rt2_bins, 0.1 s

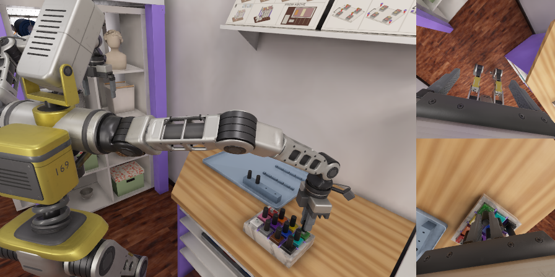R 110 -741 85, 0 0 -100, -98 -21 0, 16. L 390 101 334, 0 0 -100, 0 -100 0, 110. Base. Camera -502 -529 628, 89 16 -43, 20 -98 5

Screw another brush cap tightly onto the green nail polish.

0 128 128 126 128 128 128 231 128 128 128 128 128 128 0 128 128 128
